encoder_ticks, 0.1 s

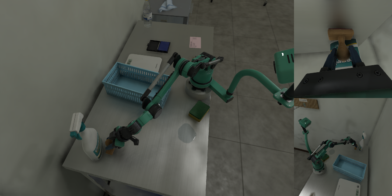R joints -16 64 116 -33 62 54, 546 63 69, 58 -34 -74, 50 87 0, 29. Camera 534 414 763, -28 -54 -80, -86 51 -5
1870,2781,3371,1672,2755,2661,29

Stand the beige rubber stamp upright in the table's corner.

1840,2664,3383,1688,2750,2637,1
